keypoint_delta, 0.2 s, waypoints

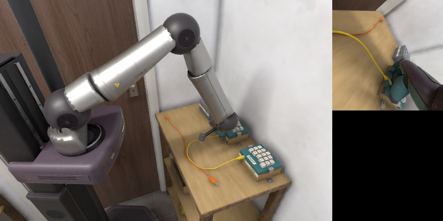R 203 668 680, 37 92 13, -34 0 94, 1, tips 19 35 106, 18 57 108, 6 45 63, -10 43 57, -21 42 51. Base. Camera 1508, -4 60 80, 100 7 0

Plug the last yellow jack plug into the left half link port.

R508498501496502505497503495t502521487i505481487m500500500r500499501l500499500 B500500500
